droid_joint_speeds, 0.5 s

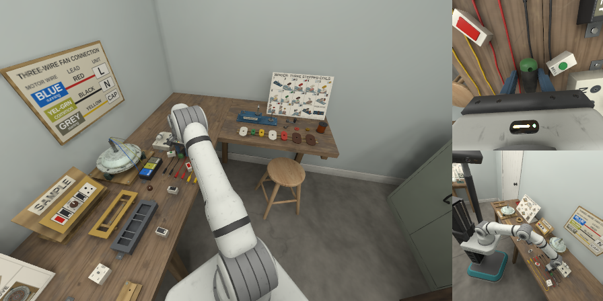R joints 10 61 64 0 55 -140, 744 -118 0, 1 0 -100, 77 64 1, 43. Torso joints 466. Base. Head -35 43. Camera -8 103 706, 60 -42 -68, -57 -82 0

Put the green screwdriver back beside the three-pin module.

[0.02, -0.23, 0.02, 0.00, 0.20, -0.02, 0.60, 0.000, 0.000, 0.000, 0.000, 0.00, 0.00]
